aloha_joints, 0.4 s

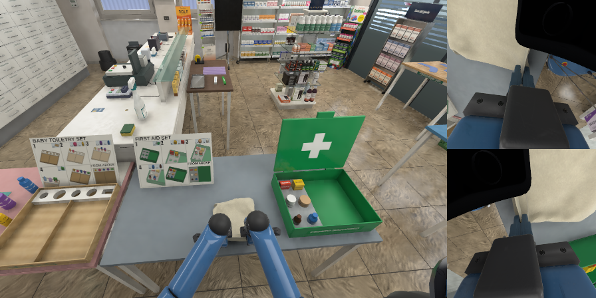R joints -14 -7 111 -3 -94 -77, 418 -143 836, 18 0 -98, 98 0 18, 4. L joints -38 4 99 -6 -95 -53, 418 -16 836, 18 0 -98, -98 0 -18, 6. Torso joints 717. Base. Camera 112 -7 1649, 73 -6 -68, -8 -100 0
[-0.660, 0.064, 1.730, -0.110, -1.652, -0.927, 0.07, -0.242, -0.129, 1.938, -0.045, -1.637, -1.337, 0.04, 0.717, 0.000, 0.000, 0.000]

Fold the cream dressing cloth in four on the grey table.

[-0.672, 0.044, 1.709, -0.090, -1.641, -0.909, 0.06, -0.247, -0.152, 1.917, -0.043, -1.628, -1.331, 0.06, 0.717, 0.000, 0.000, 0.000]
